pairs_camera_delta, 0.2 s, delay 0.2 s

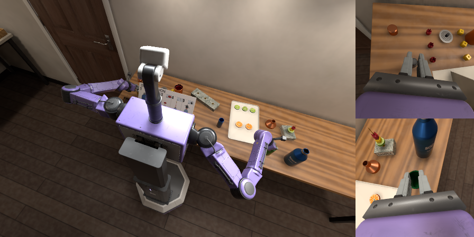R 622 179 1141, 67 35 65, 7 85 -53, 23. L -329 -260 1446, 36 -11 93, 84 47 -27, 17. Base. Camera 1204, 3 -53 -85

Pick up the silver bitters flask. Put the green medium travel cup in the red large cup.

R: position x=-51 y=-109 z=-18 rotation rx=+0.5 ry=-10.7 rz=-17.1 grip=+3 | L: position x=+0 y=+0 z=+0 grip=-8 | base forward=+0 left=+0 turn_left=+0.0
